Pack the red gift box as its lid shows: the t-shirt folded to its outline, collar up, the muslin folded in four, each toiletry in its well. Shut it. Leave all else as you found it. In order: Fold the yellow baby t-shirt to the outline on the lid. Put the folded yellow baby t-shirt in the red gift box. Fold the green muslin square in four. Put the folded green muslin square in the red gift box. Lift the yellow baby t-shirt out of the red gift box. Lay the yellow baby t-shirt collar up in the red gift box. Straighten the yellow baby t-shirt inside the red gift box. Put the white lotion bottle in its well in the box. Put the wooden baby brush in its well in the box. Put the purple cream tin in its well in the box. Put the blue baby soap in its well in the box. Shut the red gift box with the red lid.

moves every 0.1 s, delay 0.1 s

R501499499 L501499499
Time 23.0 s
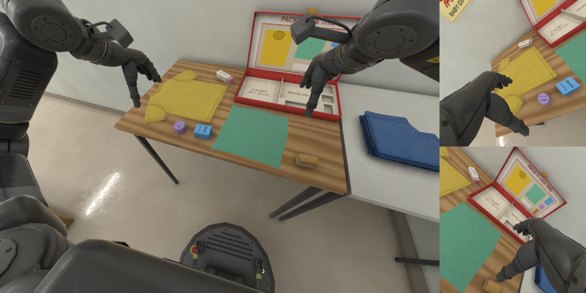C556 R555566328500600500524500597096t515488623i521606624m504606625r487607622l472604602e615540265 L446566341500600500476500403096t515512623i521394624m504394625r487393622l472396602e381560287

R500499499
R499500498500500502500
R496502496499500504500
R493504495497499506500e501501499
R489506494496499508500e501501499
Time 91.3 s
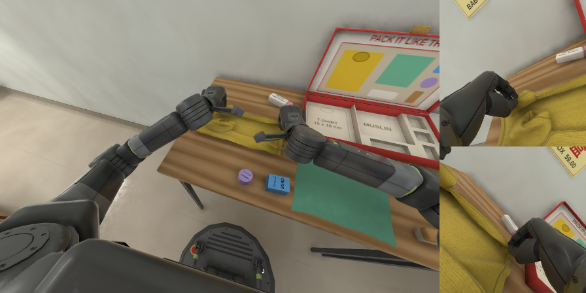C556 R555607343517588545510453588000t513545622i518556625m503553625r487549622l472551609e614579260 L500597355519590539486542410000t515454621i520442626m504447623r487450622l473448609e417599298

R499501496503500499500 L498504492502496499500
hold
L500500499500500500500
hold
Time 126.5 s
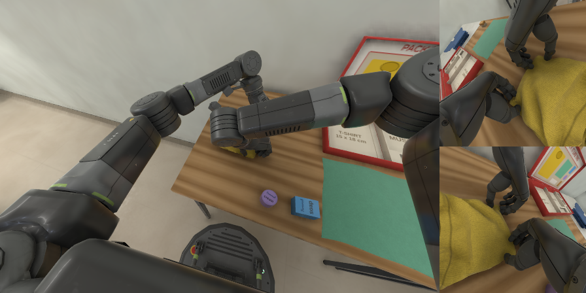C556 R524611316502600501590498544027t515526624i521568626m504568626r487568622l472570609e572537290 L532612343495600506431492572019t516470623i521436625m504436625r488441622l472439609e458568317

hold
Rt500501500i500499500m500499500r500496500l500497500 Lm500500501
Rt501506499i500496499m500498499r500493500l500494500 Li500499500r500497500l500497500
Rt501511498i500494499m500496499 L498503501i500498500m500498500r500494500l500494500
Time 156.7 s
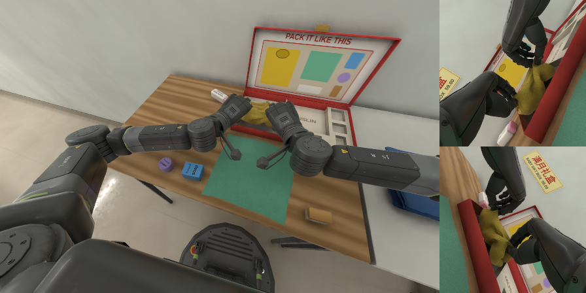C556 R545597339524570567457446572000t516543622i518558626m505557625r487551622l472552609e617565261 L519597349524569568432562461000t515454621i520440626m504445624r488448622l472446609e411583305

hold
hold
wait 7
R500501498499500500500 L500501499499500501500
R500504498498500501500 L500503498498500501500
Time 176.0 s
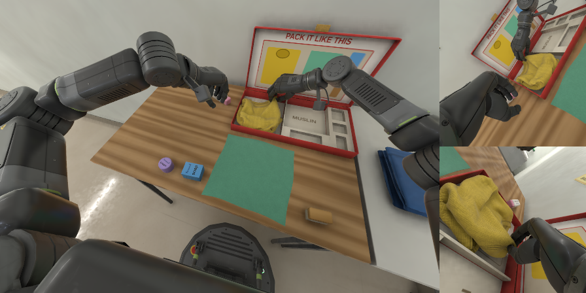C556 R556604372493592539407480529000t516545621i520561626m504559625r487553622l472555609e603564275 L496580343506598519425518436018t515470625i521437626m504437625r488436621l472434609e399555304

R507500500504497509500
R507501500503496509500
R506502499503496509500
R505504499503497508500
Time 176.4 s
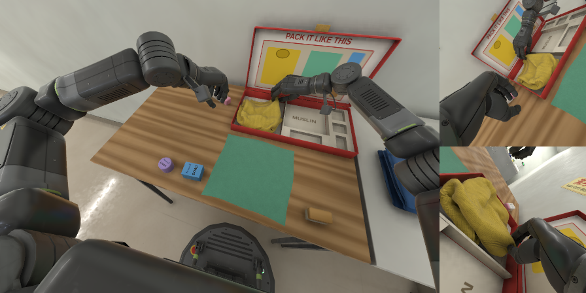C556 R558605373479588543409467523000t516546621i520561626m504559625r487553622l472555609e603570274 L496580343506598520425518436018t515470625i521437626m504437625r488436621l472434609e399555304

R504505499503498507500
R504505499503498507500m500490496
R504504499503498506500
R503504499502498504500
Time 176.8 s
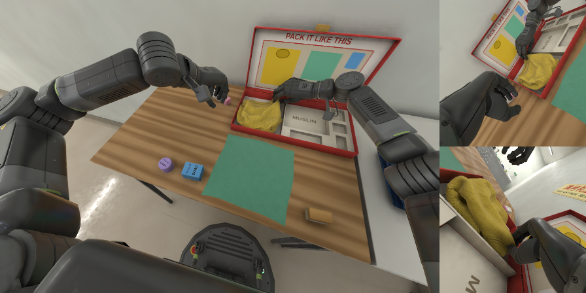C556 R559607373468583546412456519000t516546621i520561626m504559626r487553622l472555609e602575273 L496580343506598519425518436018t515470625i521437626m504437625r488436621l472434609e399555304

R501501499501499502500i500480493
hold
Rt502521490
Rt502521489r500499500l500499500
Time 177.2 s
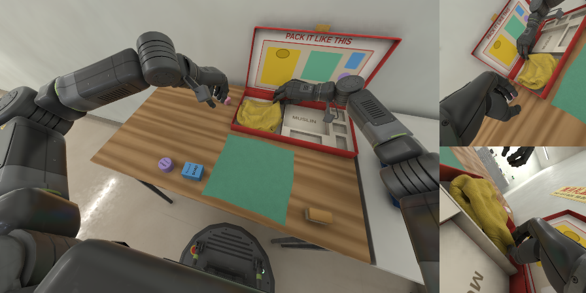C556 R560607373465582546413454517000t517545621i523560626m503558626r487553622l472555609e601577273 L496580343506598520425518436018t515470625i521437626m504437625r488436621l472434609e399555304

Ri497480492m501490496
Rt501522489
hold
Rr500499500
Ri498479492l501499500
R500499499
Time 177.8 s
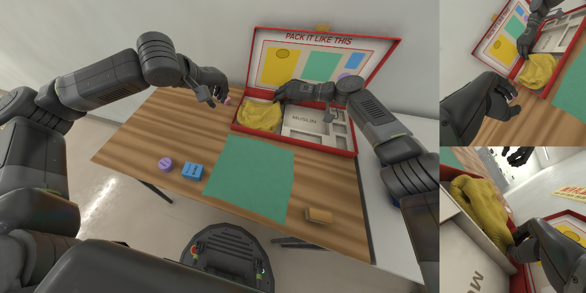C556 R560607373466582546413454517000t518546622i521561627m504556625r487551622l472554609e601577273 L496580343506598519425518436018t515470625i521437626m504437625r488436621l472434609e399555304

R499501498
R498502498m501492496
R498503498
hold
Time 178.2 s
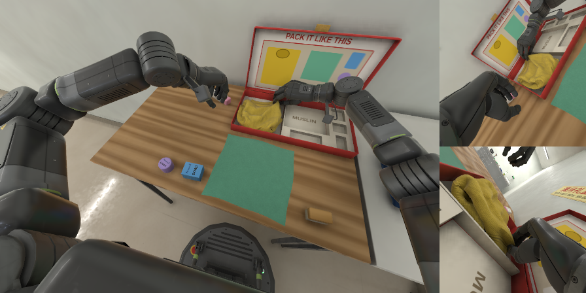C556 R559608373466582546413454517000t517546622i519561627m504556625r487551622l473553609e601577273 L496580343506598519425518436018t515470625i521437626m504437625r488436621l472434609e399555304

hold
R500499499
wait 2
Rt502520490i501480492m500493496l500501500
Rt500508496i501487495m500498498r500504500l499505500
Rt499493502i502497498m500503500r500507500l500508500
Rt498486503i501501499m501506501r501507499l500507500
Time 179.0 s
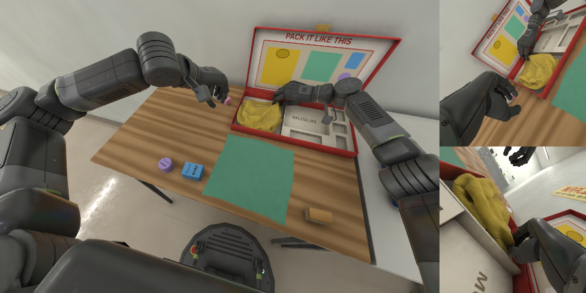C556 R559609373466582546413454517000t517546622i520561627m503556625r487552622l473554609e601578273 L496580343506598519425518436018t515470625i521437626m504437625r488436621l472434609e399555304

Rt497484503r500508500l500507500
Rt498487502i500502500
Rt499492501m500501500
Rt499493501
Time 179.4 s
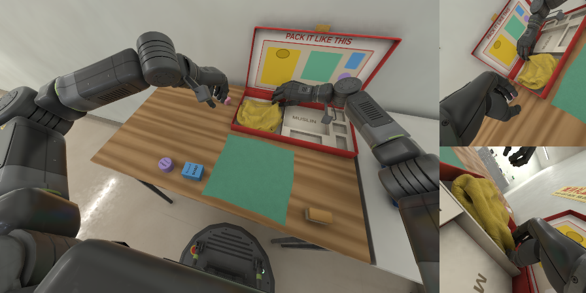C556 R559609373465582546413454517013t515534624i521562625m504562626r487561622l472563609e601578273 L496580343506598520425518436018t515470625i521437626m504437625r488436621l472434609e399555304

hold
hold
R502499498
R502495498
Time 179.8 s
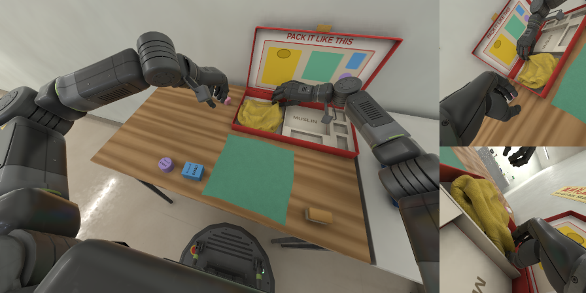C556 R559609373466582546413454517016t514531624i521562625m504562626r487562622l472564609e601578273 L496580344506598520425518436018t515470625i521437626m504437625r488436621l472434609e399555304

R502490497t501497501e504494500
R502485495t501498500e507492498
R502481493t501502500e508492497
R503479492t500504499e509492496
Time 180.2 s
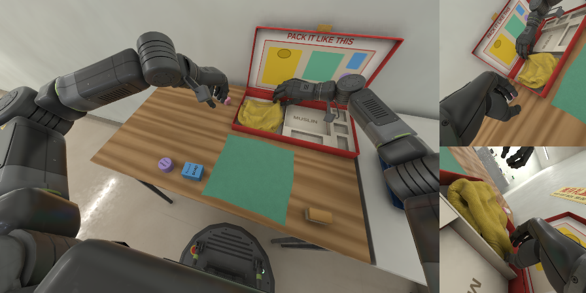C556 R559606372466582546413454517019t515528625i521562625m504562626r487562622l472564609e603576272 L496580343506598519425518436018t515470625i521437626m504437625r488436621l472434609e399555304

R503481493e508493496
R502490495
Rt500501500
R500499499
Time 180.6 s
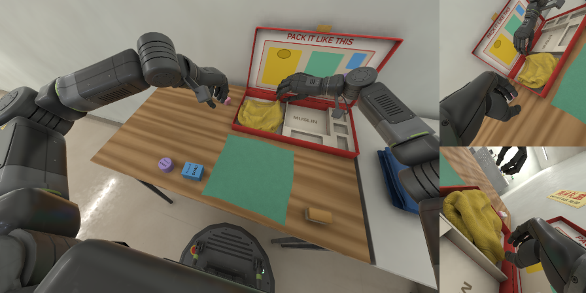C556 R560599370466582546413454517015t515531624i521562625m504562626r487562622l472564609e606573270 L496580344506598519425518436018t515470625i521437626m504437625r488436621l472434609e399555304

hold
R500498498
R505493492497503499500
R511488484494508497500l500501500
R515483477492512496500
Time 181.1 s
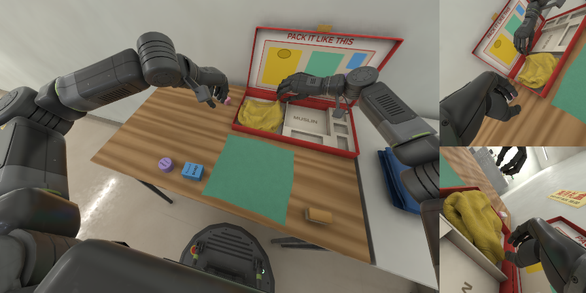C556 R561599369467583545413455519015t515532624i521562625m504562626r487562622l472564609e608573269 L496580343506598519425518436018t515470625i521437626m504437625r488436621l472434609e399555304

R516481473492514496500
R517480471491514496500
R517480471490515496500t500499500i500501500m500501500r500501500
R517480472489515496500e520470477
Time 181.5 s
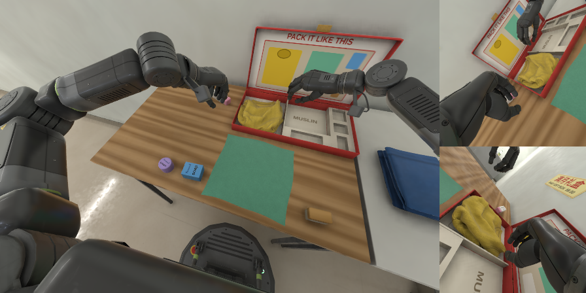C556 R568592359480589540416463540015t515532624i521562625m504562626r487562622l472565609e619565258 L496580344506598520425518436018t515470625i521437626m504437625r488436621l472434609e398555304

R517481473490514496500e516471479
R516483475491513496500
R514485479492511496500
R508490486495507498500
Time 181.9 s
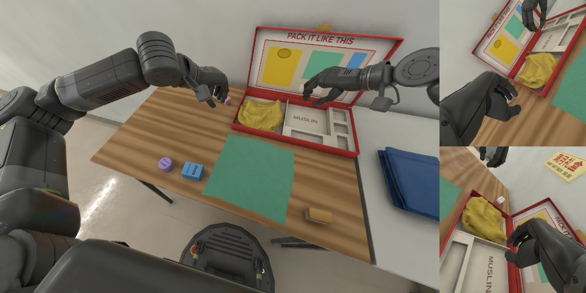C556 R576585347493595530424475560017t515531624i521563625m504563626r487563622l472565609e627554249 L496580344506598519425518436018t515470625i521437626m504437625r488436621l472434609e399555304

R503495494498503499500
hold
hold
hold
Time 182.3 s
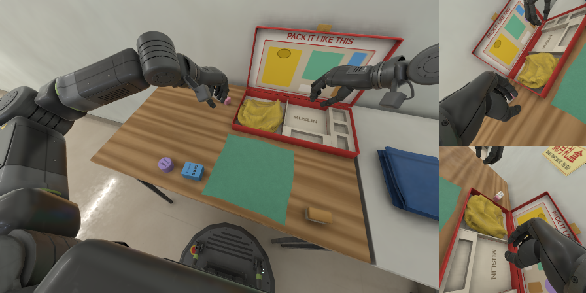C556 R578583344497596526428480567017t515531624i521563625m504563626r487563622l472565609e628551246 L496580344506598519425518436018t515470625i521437626m504437625r488436621l472434609e399555305

B497500500
B486500500
B470500500
B455500500
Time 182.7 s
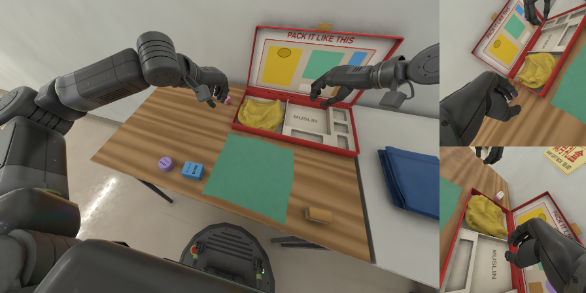C557 R578583343497597526428480566017t515531624i521563625m504563626r487563622l472565609e628551245 L495580343506598519425517436018t515470625i521437626m504437625r488436621l472434609e398555303

B448500500
R499497497500500500500 B448500500
B455500500
B469500500
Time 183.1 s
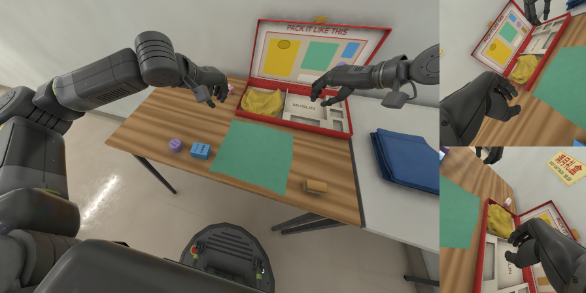C556 R578582344497596527428479566017t515531624i521563625m504563626r487563622l472565609e628551247 L495579343506598520425518436018t515470625i521437626m504437625r488436621l472434609e398555305

B485500500
hold
hold
hold
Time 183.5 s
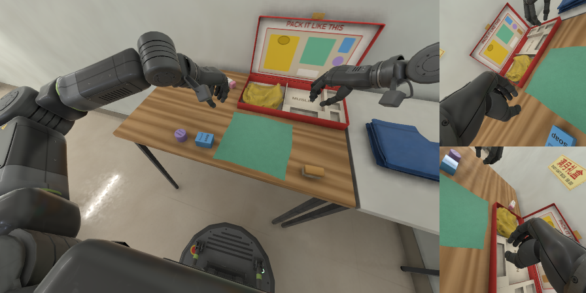C556 R578582345497597526428480566017t515531624i521563625m504563626r487563622l472565609e628551248 L496580344506598520425518436018t515470625i521437626m504437625r488436621l472434609e399555306

hold
R499496495
hold
hold
